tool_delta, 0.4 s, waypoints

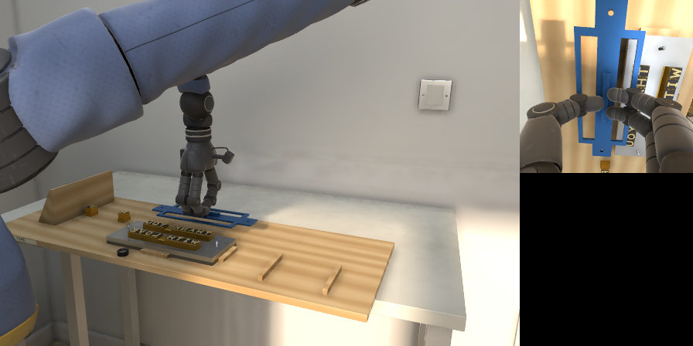R -136 375 1044, 2 100 1, -40 2 -92, 3, tips 0 -15 158, 15 10 160, -15 10 160. Base. Camera 447, 0 26 97, 100 -1 0

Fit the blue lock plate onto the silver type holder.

R484544499500500500497t500512492i500492495m500491495 B500500500
